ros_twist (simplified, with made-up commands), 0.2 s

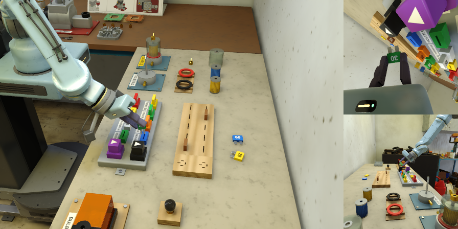R 524 -349 94, 72 8 -69, -64 48 -60, 27. Camera 709 -975 620, -11 79 -61, 99 14 0

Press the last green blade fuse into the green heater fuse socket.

twist: {linear: {x: -0.040, y: 0.024, z: -0.001}, angular: {x: 0.49, y: 0.00, z: -0.54}}
gripper: {position: 0.000}
